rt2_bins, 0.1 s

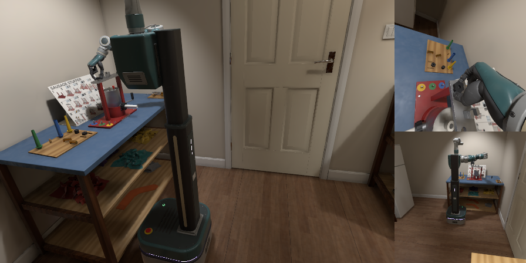R 533 -268 1062, -2 3 -100, 56 83 2, 12, tips 15 29 124, 16 66 125, 7 45 63, -10 43 56, -22 42 51. Base. Camera -514 967 1349, 29 -86 -43, -96 -29 -7

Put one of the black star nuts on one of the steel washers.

0 128 129 128 128 128 99 255 128 128 128 128 128 128 128 128 128 128 128 128 128 128 128 128 128 128
